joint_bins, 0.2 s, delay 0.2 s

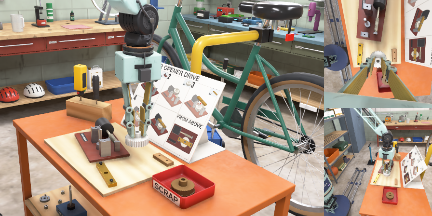R joints -9 38 103 0 39 112, 790 124 1001, 1 0 -100, 97 -22 1, 25. Torso joints 159. Camera 167 -768 1474, 59 73 -35, 79 -62 4

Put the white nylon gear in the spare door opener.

116 128 127 128 129 140 0 128
